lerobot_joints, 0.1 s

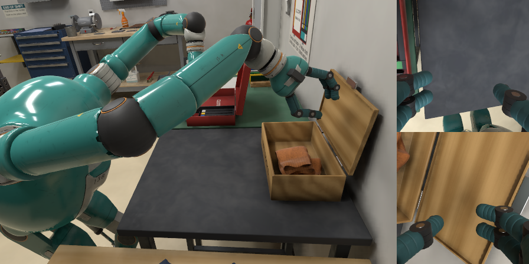R joints 132 46 -74 69 65 -69 33, 770 -63 1075, 77 8 -64, 57 37 73, 34, tips 0 -29 145, 12 22 146, -12 22 146. L joints 144 88 -91 114 -54 80 -36, 445 184 1003, 0 -30 -95, -2 -95 30, 65, tips 0 42 145, 12 -41 147, -12 -41 146. Torso joints 351. Base. Camera 562 -646 1343, -13 86 -50, 99 10 -9
{"right_j1.pos": 131.5, "right_j2.pos": 45.9, "right_j3.pos": -74.3, "right_j4.pos": 68.6, "right_j5.pos": 65.2, "right_j6.pos": -68.6, "right_j7.pos": 32.6, "right_grip.pos": 27, "right_thumb_x.pos": 0.0, "right_thumb_y.pos": -29.5, "right_thumb_z.pos": 144.7, "right_index_x.pos": 11.5, "right_index_y.pos": 22.1, "right_index_z.pos": 146.0, "right_middle_x.pos": -11.5, "right_middle_y.pos": 21.8, "right_middle_z.pos": 146.0, "left_j1.pos": 143.8, "left_j2.pos": 88.2, "left_j3.pos": -91.3, "left_j4.pos": 113.6, "left_j5.pos": -53.7, "left_j6.pos": 80.5, "left_j7.pos": -36.2, "left_grip.pos": 52, "left_thumb_x.pos": 0.0, "left_thumb_y.pos": 41.8, "left_thumb_z.pos": 145.4, "left_index_x.pos": 11.5, "left_index_y.pos": -40.6, "left_index_z.pos": 146.5, "left_middle_x.pos": -11.5, "left_middle_y.pos": -40.6, "left_middle_z.pos": 146.2, "t1.pos": 351.1, "forward.pos": 0.0, "left.pos": 0.0, "turn_left.pos": 0.0}

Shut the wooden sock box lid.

{"right_j1.pos": 131.5, "right_j2.pos": 44.8, "right_j3.pos": -74.0, "right_j4.pos": 66.6, "right_j5.pos": 60.6, "right_j6.pos": -67.6, "right_j7.pos": 41.3, "right_grip.pos": 17, "right_thumb_x.pos": 0.0, "right_thumb_y.pos": -16.0, "right_thumb_z.pos": 141.9, "right_index_x.pos": 11.5, "right_index_y.pos": 15.0, "right_index_z.pos": 144.1, "right_middle_x.pos": -11.5, "right_middle_y.pos": 14.3, "right_middle_z.pos": 144.2, "left_j1.pos": 143.8, "left_j2.pos": 88.2, "left_j3.pos": -91.3, "left_j4.pos": 113.6, "left_j5.pos": -53.7, "left_j6.pos": 80.5, "left_j7.pos": -36.2, "left_grip.pos": 52, "left_thumb_x.pos": 0.0, "left_thumb_y.pos": 42.1, "left_thumb_z.pos": 145.4, "left_index_x.pos": 11.5, "left_index_y.pos": -40.9, "left_index_z.pos": 146.5, "left_middle_x.pos": -11.5, "left_middle_y.pos": -40.9, "left_middle_z.pos": 146.2, "t1.pos": 351.0, "forward.pos": 0.0, "left.pos": 0.1, "turn_left.pos": 0.0}
